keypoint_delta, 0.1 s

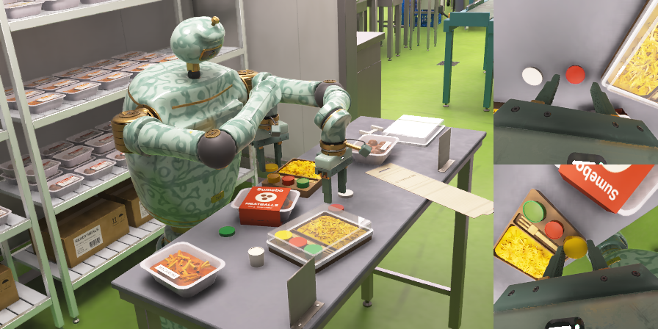R 15 640 1520, 0 100 0, -89 0 -46, 42. L 179 670 1361, 0 100 0, -65 0 -76, 59. Base. Camera 721, -3 38 92, 100 9 0

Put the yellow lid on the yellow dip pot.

R501499522496501499504501503 L500500500 B500500500
